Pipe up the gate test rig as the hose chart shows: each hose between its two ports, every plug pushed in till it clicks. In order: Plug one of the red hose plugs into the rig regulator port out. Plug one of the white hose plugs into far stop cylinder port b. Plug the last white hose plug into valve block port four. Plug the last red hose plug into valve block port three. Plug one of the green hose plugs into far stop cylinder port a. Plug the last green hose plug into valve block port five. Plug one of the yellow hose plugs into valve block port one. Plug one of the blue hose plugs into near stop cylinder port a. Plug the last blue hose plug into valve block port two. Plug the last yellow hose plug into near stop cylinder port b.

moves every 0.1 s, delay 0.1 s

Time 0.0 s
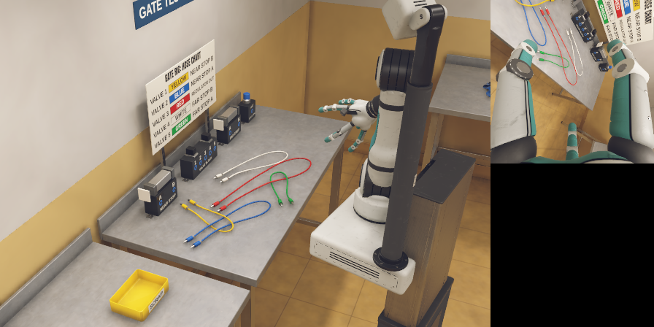C531 R586725683445564554557482580158t500410647i585472647m553573647r447573647l415472647e596630568

hold
B501498500
B504493500
B508487500
B513480500
B517473500
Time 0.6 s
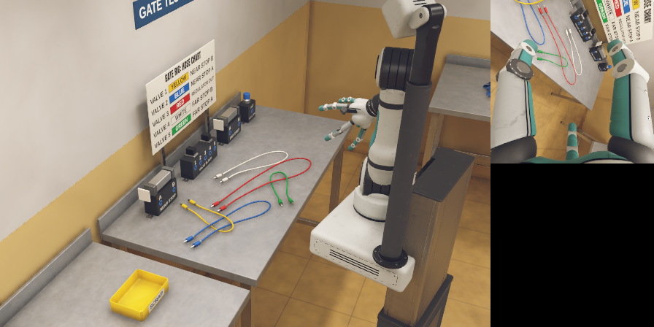C531 R587725686445564554557482580158t500410647i585472647m553573647r447573647l415472647e596630571

B521467500
B524461500
B527456500
B530452500
B532448500
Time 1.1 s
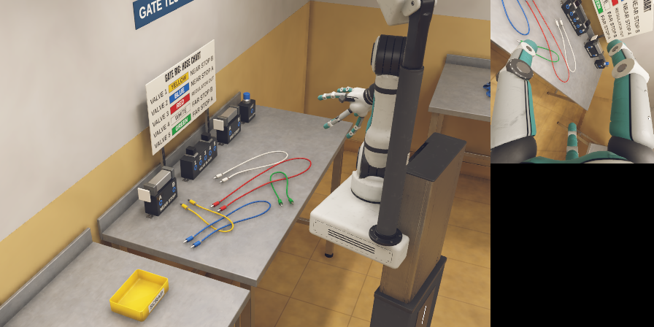C531 R589725714445564554557482580158t500410647i585472647m553573647r447573647l415472647e599629599

B534445500
B536442500
B537441500
B538440500
R500500501 B538439500
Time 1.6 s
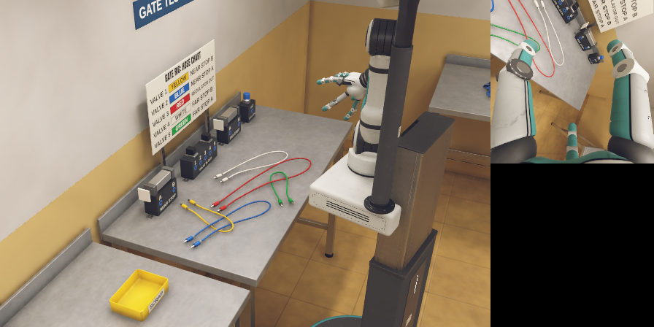C531 R592725751445564554557482580158t500410647i585472647m553573647r447573647l415472647e602630636

B537439500
B536441500
B536443500
B534446500
B532449501
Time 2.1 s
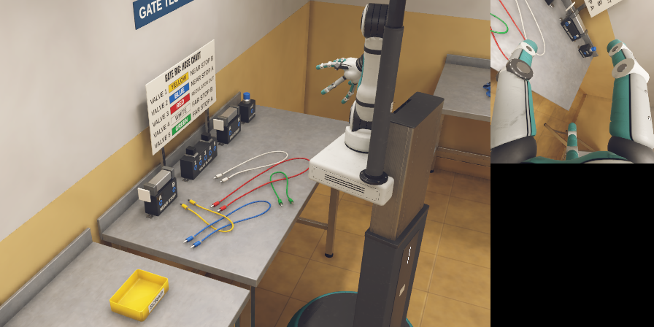C531 R595725788445564554557482580158t500410647i585472647m553573647r447573647l415472647e605630673

B529454501
B526458500
B522463499
B519469500
B515476500
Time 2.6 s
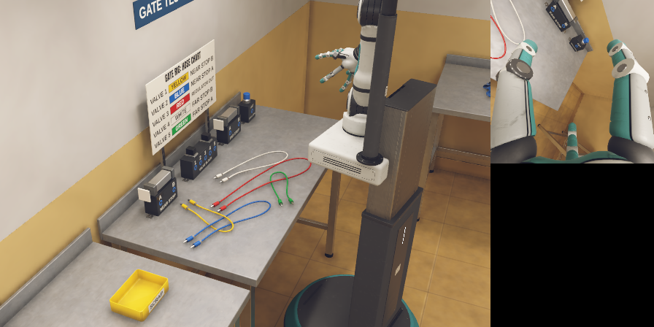C531 R597726812445564554557482580158t500410647i585472647m553573647r447573647l415472647e607630695

B512482500
B507488500
hold
hold
hold
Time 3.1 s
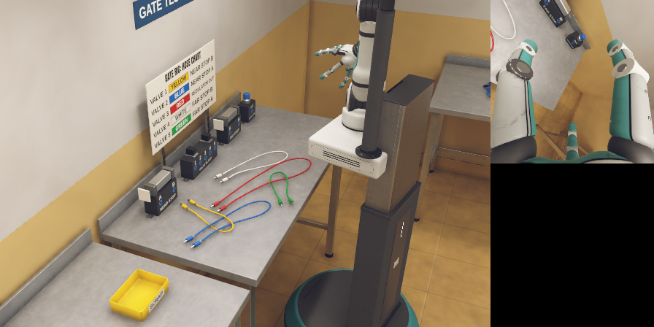C531 R598726820445564553557482580158t500410647i585472647m553573647r447573647l415472647e608630705

hold
hold
hold
Rt500503499i496501500m498497500r502497500l504501500
Rt500521506i478507506m486481506r514481506l522507506
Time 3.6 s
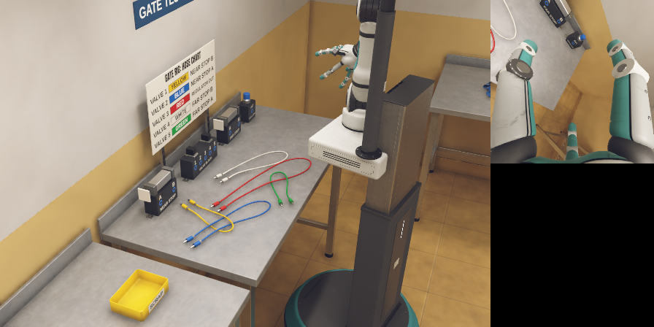C531 R598725820445564554557482580158t500411647i584472647m552572647r448572647l416472647e608630704

Rt500537508i478507506m486481506r514481506l522507506
Rt500537505i478507504m486481504r514481504l522507504
Rt500529500i481506501m486481501r512484501l519506501
Rt500518498i485505500m486481500r509487500l515505500
Rt500514496i488504498m487481498r507490498l512504498
